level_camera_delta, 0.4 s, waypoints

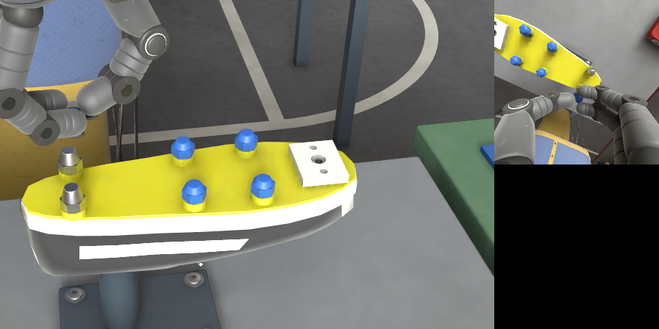R -115 352 504, -1 100 0, -80 0 -61, 2, tips 0 -14 159, 15 11 161, -15 11 161. Camera 568, 2 61 79, 100 -4 0

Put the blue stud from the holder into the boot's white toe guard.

R603503508500424499498t500505498i500494496m500496498
